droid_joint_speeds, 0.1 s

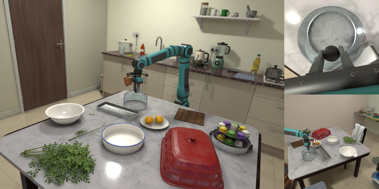R joints 18 4 102 0 74 3, 655 -195 140, 0 0 -100, 37 93 0, 37. Base. Camera 1876 662 654, -79 -51 -34, -57 82 9

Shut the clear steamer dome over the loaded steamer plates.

[0.03, -0.04, -0.01, 0.00, 0.05, -0.02, 0.73, 0.000, 0.000, 0.00]
